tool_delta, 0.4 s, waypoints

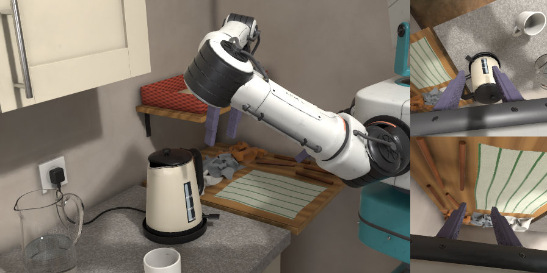R 300 571 1432, -53 72 45, -66 -1 -76, 55. L 22 363 1054, -17 97 19, -73 0 -68, 60. Base. Camera 672, -1 33 95, 100 4 0

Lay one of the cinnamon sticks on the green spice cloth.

R516454506504523504482 L500499501500502501500 B500500500
